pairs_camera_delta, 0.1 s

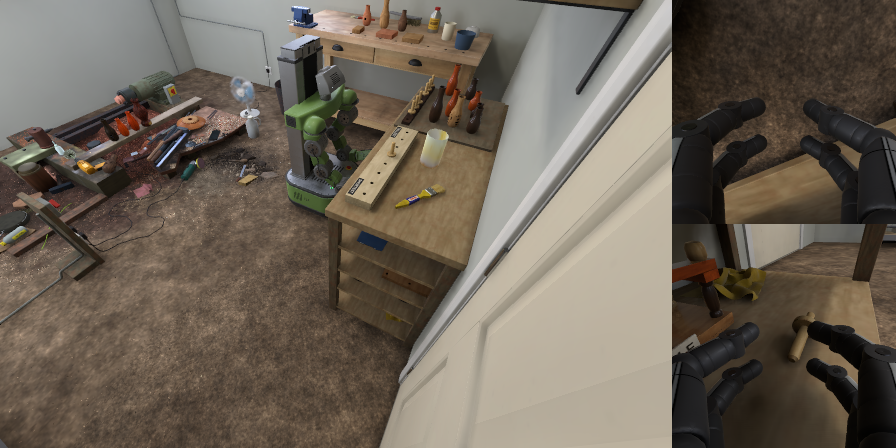R 251 164 1738, -12 86 -49, -99 -10 7, 39, tips 19 -28 147, 18 28 147, -18 28 147, -18 -28 147. L 325 -317 2111, -2 66 75, 84 -39 37, 31, tips 18 23 146, 18 -23 146, -18 -23 146, -18 23 147. Base. Camera 1514, 1 -66 -75

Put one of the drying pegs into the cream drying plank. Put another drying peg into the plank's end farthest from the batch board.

R: position x=-4 y=+7 z=-3 rotation rx=+0.3 ry=-0.1 rz=-0.3 grip=-11 thumb thumb_x=+0 thumb_y=+6 thumb_z=+0 index index_x=+0 index_y=-7 index_z=-1 middle middle_x=+0 middle_y=-7 middle_z=-1 ring ring_x=+0 ring_y=+7 ring_z=-1 | L: position x=+0 y=+0 z=+0 grip=+1 thumb thumb_x=+0 thumb_y=+1 thumb_z=+0 index index_x=+0 index_y=+0 index_z=+0 middle middle_x=+0 middle_y=+0 middle_z=+0 ring ring_x=+0 ring_y=+1 ring_z=+0
